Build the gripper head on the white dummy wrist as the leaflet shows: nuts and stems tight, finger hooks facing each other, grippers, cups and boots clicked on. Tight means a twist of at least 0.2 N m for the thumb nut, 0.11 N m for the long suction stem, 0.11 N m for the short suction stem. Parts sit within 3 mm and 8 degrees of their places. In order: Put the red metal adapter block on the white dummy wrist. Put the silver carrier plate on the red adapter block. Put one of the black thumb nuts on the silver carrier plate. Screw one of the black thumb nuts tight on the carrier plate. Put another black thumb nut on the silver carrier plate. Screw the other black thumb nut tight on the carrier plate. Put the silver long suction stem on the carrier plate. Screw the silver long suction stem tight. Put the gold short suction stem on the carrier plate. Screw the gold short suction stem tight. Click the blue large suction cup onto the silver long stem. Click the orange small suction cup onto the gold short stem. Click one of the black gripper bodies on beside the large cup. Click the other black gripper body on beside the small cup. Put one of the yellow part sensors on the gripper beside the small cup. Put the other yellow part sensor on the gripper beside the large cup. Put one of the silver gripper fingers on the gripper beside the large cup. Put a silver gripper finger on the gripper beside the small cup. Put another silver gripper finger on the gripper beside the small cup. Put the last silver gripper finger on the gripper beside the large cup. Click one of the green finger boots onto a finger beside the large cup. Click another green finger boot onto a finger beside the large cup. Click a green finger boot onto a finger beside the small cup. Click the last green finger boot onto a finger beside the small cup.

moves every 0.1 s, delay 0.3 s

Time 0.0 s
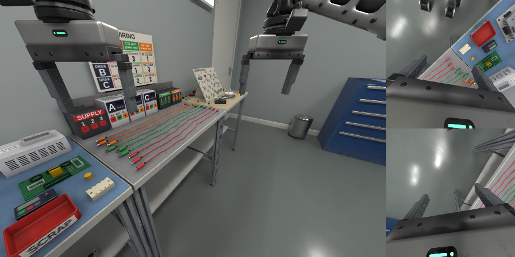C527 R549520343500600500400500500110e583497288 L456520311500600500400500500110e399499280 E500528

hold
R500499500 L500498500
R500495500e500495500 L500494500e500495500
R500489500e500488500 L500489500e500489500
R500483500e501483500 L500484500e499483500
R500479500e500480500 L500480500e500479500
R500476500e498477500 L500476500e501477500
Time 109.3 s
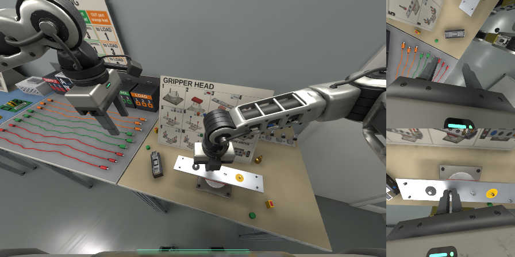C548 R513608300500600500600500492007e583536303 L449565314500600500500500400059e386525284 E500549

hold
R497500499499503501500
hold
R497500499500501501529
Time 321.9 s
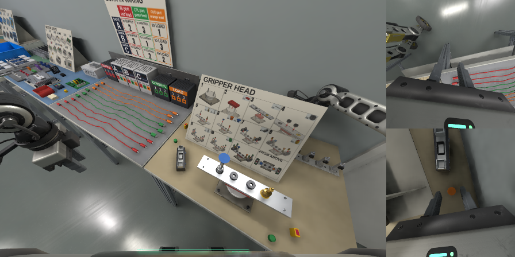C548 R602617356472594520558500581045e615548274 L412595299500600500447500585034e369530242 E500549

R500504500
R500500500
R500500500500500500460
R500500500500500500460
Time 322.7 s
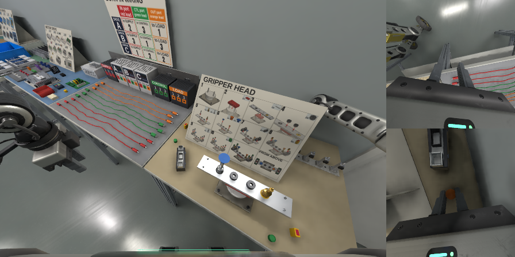C548 R601624356472594520558500581022e612553275 L412595299500600500447500585034e369530242 E500549

R500489500
R501478500
R501473499
R500474499
R500475499499499500500
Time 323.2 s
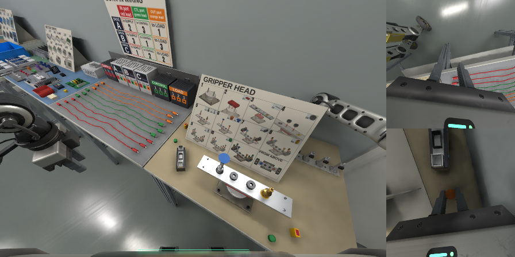C548 R602621356472594520558500581022e613552275 L412595299500600500447500585034e369530242 E500549

R499475499499498500500
R500473500500498500500
R501470500500497499500
R501469499499497499500
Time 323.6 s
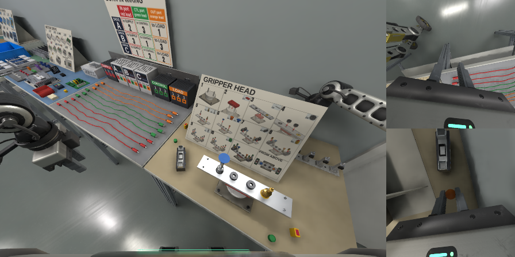C548 R602610355472594519557500582022e616547273 L412595299500600500447500585034e369530242 E500549

R502468499499497499500
R504465499499497499500
R504460498499497499500e501483502
R503454496
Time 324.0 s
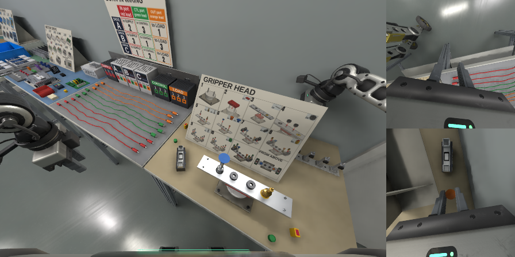C548 R602597355473595518554500584022e617543273 L412595299500600500447500585034e369530242 E500549

R501449494
R497447492500502501500
R493448491500504501500
R487455491500506502500
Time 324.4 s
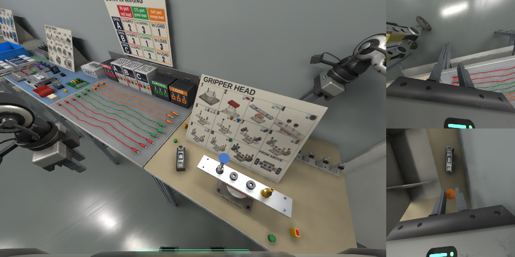C548 R604578354473595516551500586022e618536273 L412595299500600500447500585034e369530242 E500549

R485465492501506502500
R490481495501504501500
R496494498
hold
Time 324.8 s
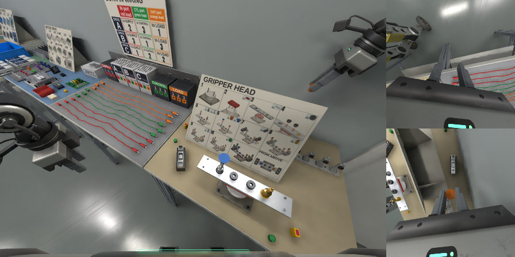C548 R600557350473594519557500582022e619530272 L412595299500600500447500585034e369530242 E500549

hold
R490497486500491500500
R480493470500482500500
R475491461500476500500
R473492459499471501500
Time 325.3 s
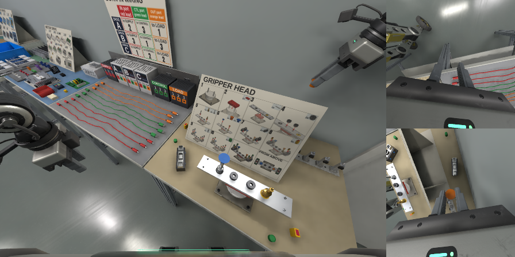C548 R598554349473594520559500581022e620529271 L412595299500600500447500585034e369530242 E500549

R473494461499469501500
R475495462499469500500
R477497463500469500500
R478498465500469500500
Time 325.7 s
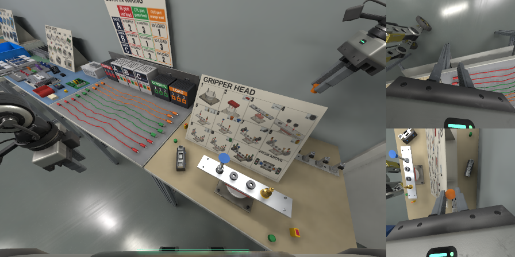C548 R588551334468594510529500596022e623529265 L412595299500600500447500585034e369530242 E500549

R479500466499469501500e501498498
R479503467499468501500
R481508468499469500500
R482513469500469500500
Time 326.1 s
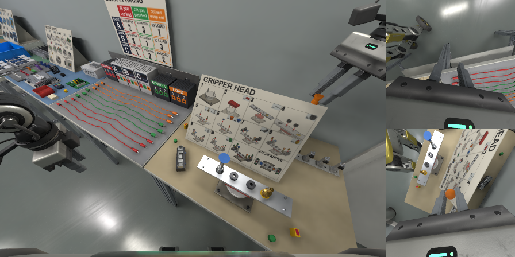C548 R577549318467594495483499599022e624529263 L412595299500600500447500585034e369530242 E500549

R483518471500469500500
R484522473499470500500
R486526476499470500500
R488529478500469501500
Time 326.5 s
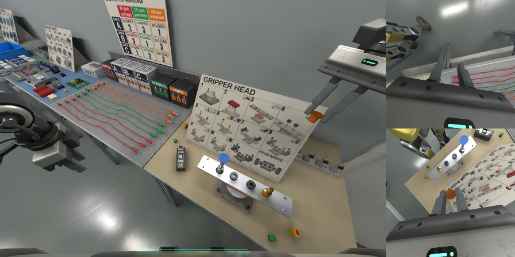C548 R569553304473594480440500580022e624529262 L412595299500600500447500585034e369530242 E500549

R488533478500469501500
R488536478500470500500e496509508
R488539479500471500500
R489539481500474500500
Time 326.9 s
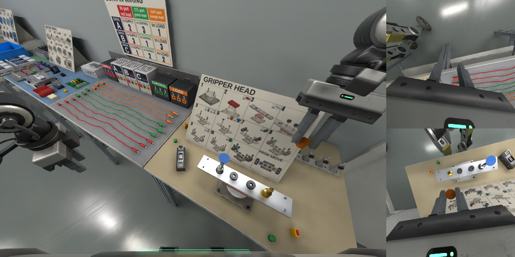C548 R562564294485594470411500545022e623533265 L412595299500600500447500585034e369530242 E500549

R491534485500482500500
R495526491500490500500
R497515496
R499505499
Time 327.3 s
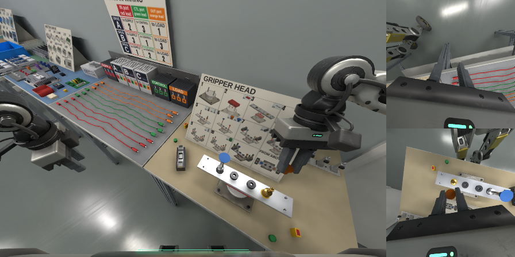C548 R557580284499594466400500503022e620538269 L412594299500600500447500585034e369530242 E500549

R500500500500500500500
hold
hold
hold
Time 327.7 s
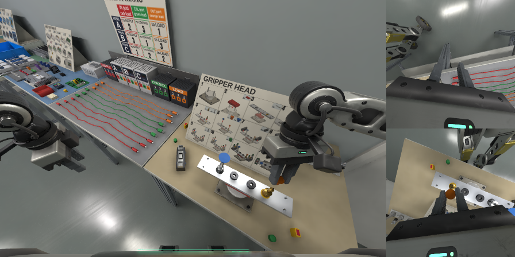C548 R556587282502594466400500493022e619541270 L412595299500600500447500585034e369530242 E500549

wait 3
R499504494
R499508490
R499508493
R500507498
R500506500
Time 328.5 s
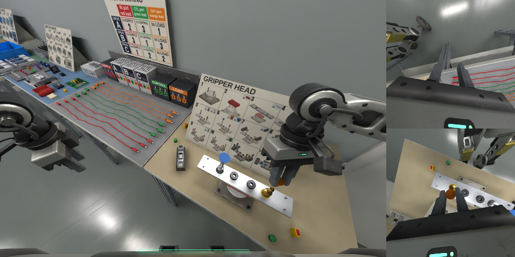C548 R555588280502594465400500494022e619541269 L412595299500600500447500585034e369530242 E500549

R500505500
R500504500
R500503500
R500503500
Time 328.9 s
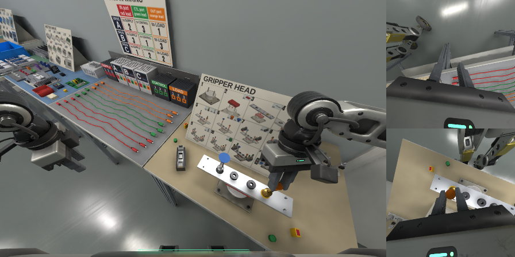C548 R555591279502594465400500494022e620543268 L412595299500600500447500585034e369530242 E500549

R500503500
hold
hold
hold
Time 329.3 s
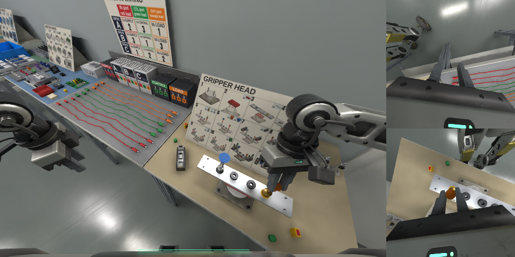C548 R555593279502594465400500494022e620543268 L412595299500600500447500585034e369530242 E500549

R500502500
R500503500
R500504500
R500504500
R500504500
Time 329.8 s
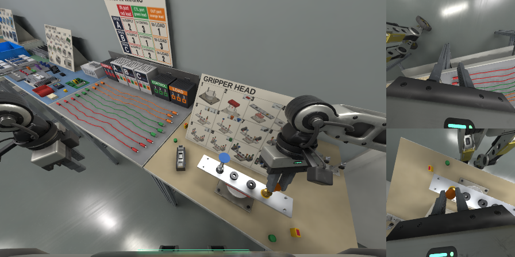C548 R555593279502594466400500494022e620543268 L412595299500600500447500585034e369530242 E500549

R500504500
R500505500
hold
hold
R500503500
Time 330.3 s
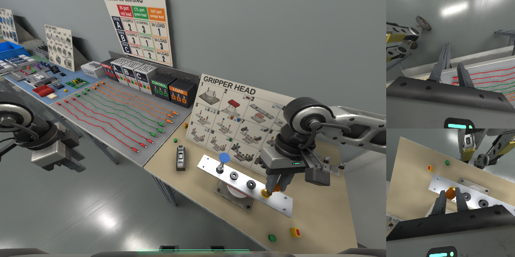C548 R555594279503594465400500493022e620544268 L412595299500600501447500585034e369530242 E500549

R500502500
R500500500
R500499500
hold
hold
R500499500500500501514
R500500500500500501511
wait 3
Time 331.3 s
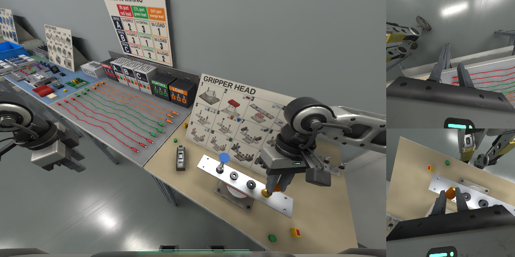C548 R555594279502594465400500493030e620544268 L412594299500600500447500585034e369530242 E500549

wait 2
R498489501
R494477503501501500500
R482473509502507499500
R468474517503515499500
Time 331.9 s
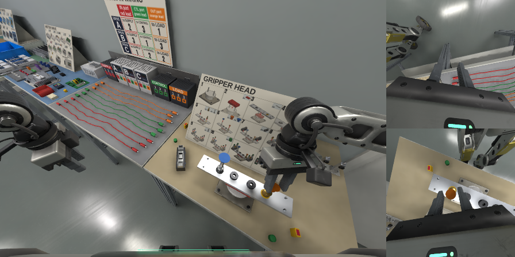C548 R555594279502594465400499494033e620544268 L412595299500600500447500585034e369530242 E500549

R459477522504521500500
R455482524505524500500
R453487525505526499500e468495535
R453492526506528498540
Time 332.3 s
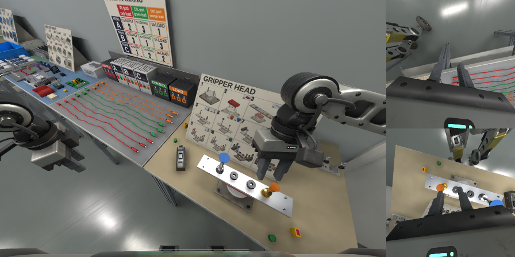C548 R545582285498595469400500509033e615542276 L412595299500600500447500585034e369530242 E500549

R454497526506529497540
R456501525506529497540
R458508524505529497540
R460516523505529496535
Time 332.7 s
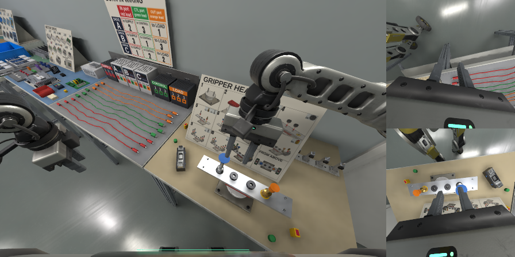C548 R525578296490597480412501547051e602541291 L412595299500600500447500585034e369530242 E500549

R463524522505528495500
R466530521504528495500
R469537519504528495500
R472541517503527495500
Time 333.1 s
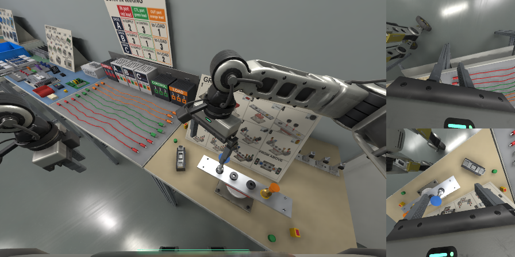C548 R507582306490599491439501580110e585541302 L412595299500600500447500585034e369530242 E500549

R474542515502525496500
R477541513502521496500
R482534511502515497500
R488525508501510498500
